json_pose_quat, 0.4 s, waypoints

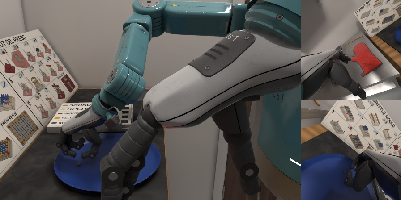R 565 -163 31, 5 -2 -100, 92 -40 6, 4, tips 17 33 106, 18 60 108, 6 43 74. L 446 244 237, 0 0 -100, -100 0 0, 96, tips 15 12 123, 21 -106 124, 4 -106 125. Base. Camera 517 422 391, -20 -92 -35, -98 21 0
{"right": {"position": [0.565, -0.163, 0.031], "rotation": [0.022, 0.836, 0.548, 0.017], "gripper": 0.004, "thumb": [0.017, 0.033, 0.106], "index": [0.018, 0.060, 0.108], "middle": [0.006, 0.043, 0.074]}, "left": {"position": [0.446, 0.244, 0.237], "rotation": [0.000, -0.707, 0.707, -0.001], "gripper": 0.096, "thumb": [0.015, 0.012, 0.123], "index": [0.021, -0.106, 0.124], "middle": [0.004, -0.106, 0.125]}, "base": [0.000, 0.000, 0.000]}

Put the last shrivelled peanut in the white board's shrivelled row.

{"right": {"position": [0.567, -0.157, 0.011], "rotation": [0.023, 0.877, 0.480, 0.009], "gripper": 0.000, "thumb": [0.017, 0.037, 0.106], "index": [0.018, 0.057, 0.108], "middle": [0.007, 0.043, 0.074]}, "left": {"rotation": [0.000, -0.707, 0.707, 0.000]}}
